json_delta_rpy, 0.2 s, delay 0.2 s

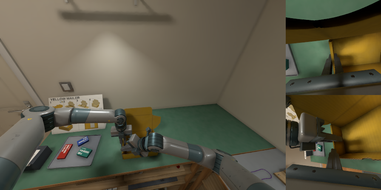R 483 113 87, 27 70 -66, -23 -62 -75, 0. L 538 123 37, -6 1 -100, 10 -100 -1, 9. Base. Camera 143 -3 686, 86 -2 -52, -2 -100 0

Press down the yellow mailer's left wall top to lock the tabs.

{"right": {"position": {"x": -0.1, "y": 0.0, "z": -0.6}}, "left": {"position": {"x": -0.1, "y": -0.3, "z": 0.0}, "rotation": {"roll": -0.1, "pitch": 0.0, "yaw": 0.0}, "grip": 0.23}}
